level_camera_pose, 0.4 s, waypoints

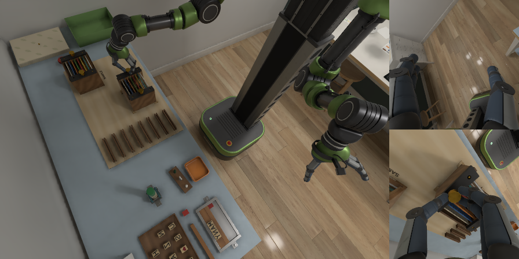R -258 763 657, 14 99 -2, 98 -14 -10, 16, tips 0 -18 145, 12 16 146, -12 15 146. L 494 568 116, 52 71 -46, -81 59 0, 126, tips 0 75 145, 12 -74 147, -12 -74 147. Base. Camera 917, 9 91 41, 100 -9 0
R436691414514599498598486490016t500500500i500500500m500500500 L623642279552571454419559500126t500500500i500500500m500500500 B500500500

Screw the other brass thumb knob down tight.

R436691415506599487540486410001t500511496i500493498m500493497
